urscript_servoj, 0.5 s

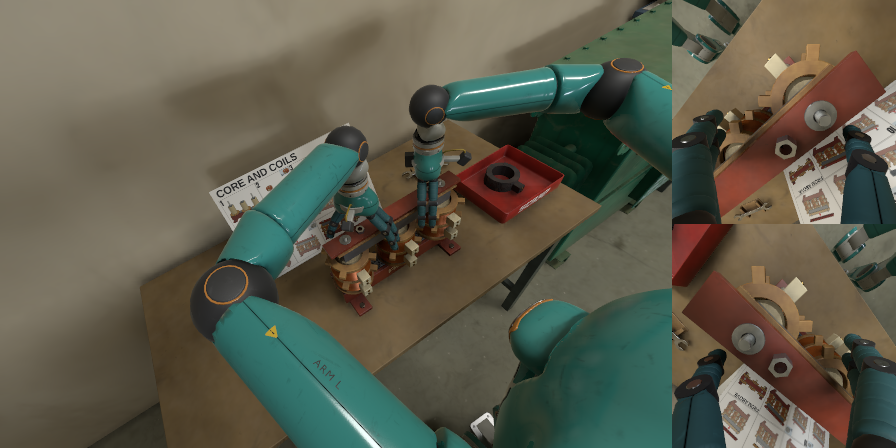R joints 102 47 -71 88 96 -94 -76, 511 -100 203, -5 -2 -100, -76 65 2, 126, tips 0 -74 146, 12 73 147, -12 74 147. L joints 109 46 -82 86 103 -88 -75, 511 85 205, -6 1 -100, 74 67 -3, 126, tips 0 76 146, 12 -74 147, -12 -74 146. Torso joints 450. Base. Camera 153 271 755, 60 -22 -77, -52 -84 -16
servoj([1.7722, 0.8264, -1.2399, 1.5379, 1.6689, -1.6457, -1.3310]) # right
rq_move(0) # right
set_thumb([0.000, -0.074, 0.146]) # right
set_index([0.012, 0.073, 0.147]) # right
set_middle([-0.012, 0.074, 0.147]) # right
servoj([1.9020, 0.8099, -1.4230, 1.5015, 1.7936, -1.5356, -1.3168]) # left
rq_move(0) # left
set_thumb([0.000, 0.076, 0.146]) # left
set_index([0.012, -0.074, 0.147]) # left
set_middle([-0.012, -0.074, 0.146]) # left
set_torso([0.450])
set_base([0.000, 0.000, 0.0000])

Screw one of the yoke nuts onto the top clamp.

servoj([1.8153, 0.8341, -1.2112, 1.5225, 1.7046, -1.6991, -1.3438]) # right
rq_move(35) # right
set_thumb([0.000, -0.064, 0.146]) # right
set_index([0.012, 0.061, 0.147]) # right
set_middle([-0.012, 0.062, 0.147]) # right
servoj([1.9491, 0.8227, -1.3906, 1.4869, 1.8302, -1.5944, -1.2880]) # left
rq_move(37) # left
set_thumb([0.000, 0.063, 0.146]) # left
set_index([0.012, -0.062, 0.147]) # left
set_middle([-0.012, -0.060, 0.147]) # left
